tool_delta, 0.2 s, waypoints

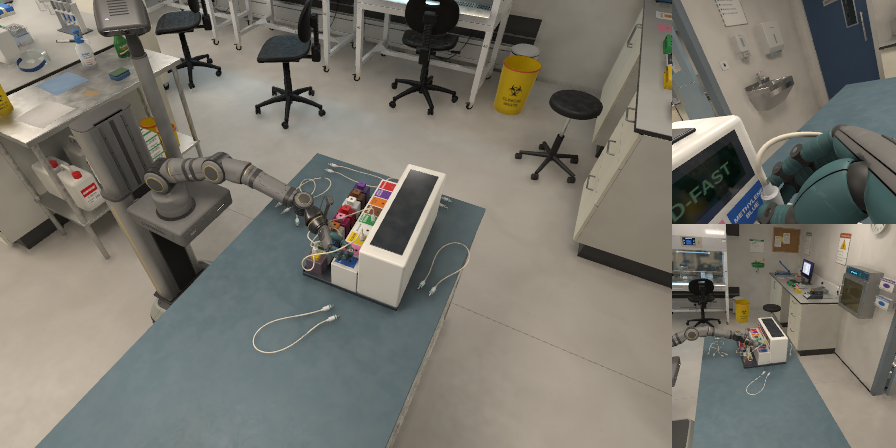R 35 953 791, 88 42 -22, -23 -3 -97, 8, tips 13 29 104, 20 49 105, 5 49 105. Base. Camera 1977, -1 72 69, 100 1 0

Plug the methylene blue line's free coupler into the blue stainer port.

R494501503500498500492t501516494i499493498m499493496 B500500500
